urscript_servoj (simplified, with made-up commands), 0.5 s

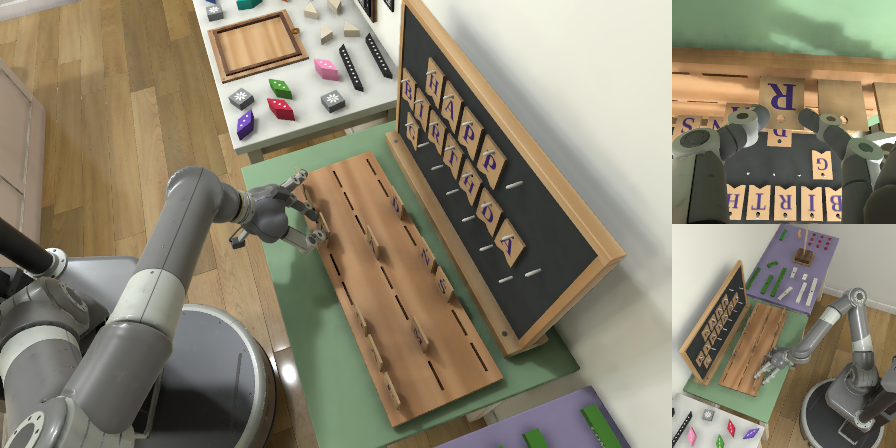R joints 48 61 102 138 -126 77 -28, 518 229 82, 61 24 -75, -36 93 0, 30, tips 0 -27 176, 30 122 159, 0 25 178, -30 119 162. Torso joints 548. Base. Camera 630 -249 851, -7 53 -85, 100 0 -8
servoj([0.8373, 1.0604, 1.7730, 2.4159, -2.2002, 1.3438, -0.4930])
rq_move(205)
set_thumb([0.000, -0.027, 0.176])
set_index([0.030, 0.122, 0.159])
set_middle([0.000, 0.025, 0.178])
set_ring([-0.030, 0.119, 0.162])
set_torso([0.548])
set_base([0.000, 0.000, 0.0000])

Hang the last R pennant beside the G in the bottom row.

servoj([0.8415, 1.0600, 1.7767, 2.4221, -2.1999, 1.3448, -0.4905])
rq_move(211)
set_thumb([0.000, -0.026, 0.176])
set_index([0.030, 0.117, 0.163])
set_middle([0.000, 0.024, 0.178])
set_ring([-0.030, 0.121, 0.160])
set_base([0.000, 0.000, -0.0003])
